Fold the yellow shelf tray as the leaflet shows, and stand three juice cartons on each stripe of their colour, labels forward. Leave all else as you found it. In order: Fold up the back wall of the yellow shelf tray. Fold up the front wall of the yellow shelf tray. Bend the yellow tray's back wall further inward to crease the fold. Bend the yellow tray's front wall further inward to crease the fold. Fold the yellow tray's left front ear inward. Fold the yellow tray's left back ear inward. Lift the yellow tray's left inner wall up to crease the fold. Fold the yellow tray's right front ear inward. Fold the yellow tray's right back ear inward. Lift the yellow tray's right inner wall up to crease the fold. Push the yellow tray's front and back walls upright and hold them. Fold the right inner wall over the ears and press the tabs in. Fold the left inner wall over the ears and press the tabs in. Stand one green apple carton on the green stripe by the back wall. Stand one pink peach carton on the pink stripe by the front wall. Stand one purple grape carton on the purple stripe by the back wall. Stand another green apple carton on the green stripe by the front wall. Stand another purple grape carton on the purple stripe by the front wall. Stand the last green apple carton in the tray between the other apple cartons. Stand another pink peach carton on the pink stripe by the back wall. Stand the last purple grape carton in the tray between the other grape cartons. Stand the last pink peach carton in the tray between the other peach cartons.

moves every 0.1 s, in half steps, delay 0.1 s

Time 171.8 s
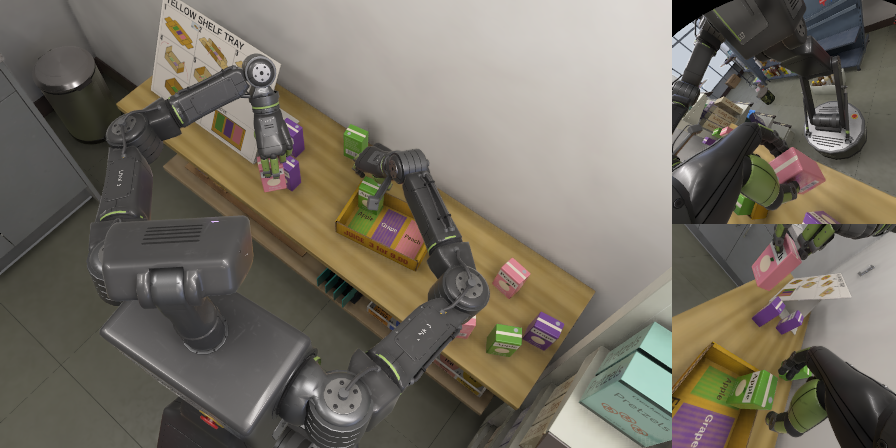C562 R520794440517596520423500564055t515511624i524581626m507581625r490541561l478539555e553745344 L459776438500600499479501598035t515480624i523430625m506430625r490457556l478459551e394737427

R511490490498510501500r500500502l501500502
Rr500500502l500500502
Rr500500502
Rl500500502 Li500505499m499505499
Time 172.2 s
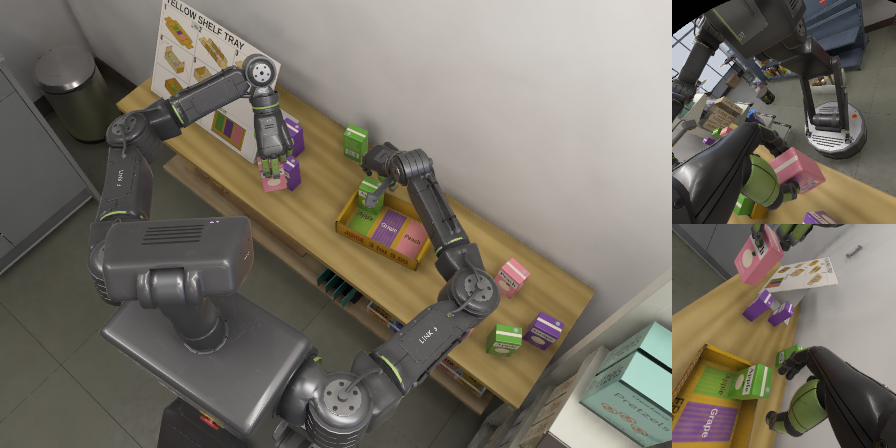C562 R524791438518597516433500574055t515512624i524581626m507581625r490541564l479539558e555742342 L459776438500600499479501598035t515480624i523430625m506430625r490457556l478459551e394737427

Rr500500501 B500500499
B500500494
B501501484
B501502471
